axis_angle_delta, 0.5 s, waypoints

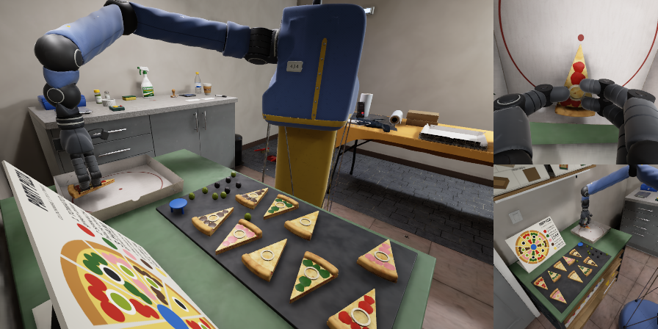R 794 -526 45, 2 2 -100, 41 91 3, 15, tips 0 -21 159, 15 15 160, -15 20 161. Base. Camera 1193 135 394, -85 -32 -41, -36 93 2

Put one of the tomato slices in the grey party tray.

position: -0.2 0.3 -2.4; gripper: 0.1; thumb: 0.0 0.3 -0.2; index: 0.0 -0.3 -0.1; middle: 0.0 -0.4 -0.1
base: 0.0 0.0 0.0
